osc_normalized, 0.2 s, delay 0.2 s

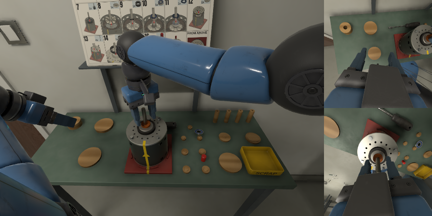R 472 195 977, 0 0 -100, 50 -86 0, 46. L 452 444 1010, 53 -22 -82, -39 -92 0, 66. Base. Camera 105 140 1314, 77 -1 -64, -5 -100 -5

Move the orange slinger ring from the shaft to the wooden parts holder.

[0.002, 0.001, -0.034, 0.000, 0.000, 0.000, 0.03, 0.000, 0.000, 0.000, 0.000, 0.000, 0.000, -0.40, 0.000, 0.000, 0.000]
